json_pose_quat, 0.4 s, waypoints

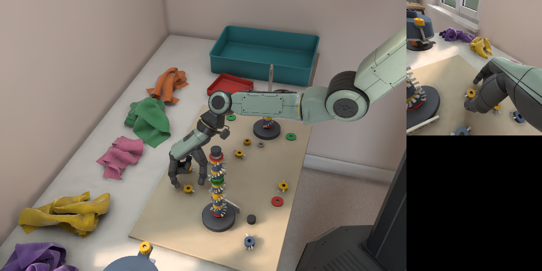R 564 -384 52, 15 33 -93, 91 -41 0, 33, tips 20 20 149, 20 92 150, 8 53 89, -13 48 80. Camera 879 333 960, -34 -65 -68, -86 50 -5
{"arm": {"position": [0.564, -0.384, 0.052], "rotation": [0.098, -0.826, -0.534, -0.155], "gripper": 0.033, "thumb": [0.020, 0.020, 0.149], "index": [0.020, 0.092, 0.150], "middle": [0.008, 0.053, 0.089], "ring": [-0.013, 0.048, 0.080]}}

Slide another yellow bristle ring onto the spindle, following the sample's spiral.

{"arm": {"position": [0.567, -0.385, 0.036], "gripper": 0.024, "thumb": [0.020, 0.027, 0.149], "index": [0.020, 0.085, 0.150], "middle": [0.008, 0.053, 0.090]}}
